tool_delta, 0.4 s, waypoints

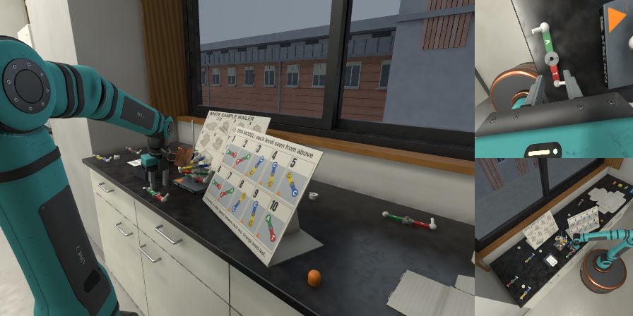R -290 370 917, -12 98 13, 75 0 66, 38. Base. Camera 1231, 0 28 96, 100 1 0

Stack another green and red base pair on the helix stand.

R493500541500500500500 B500500500
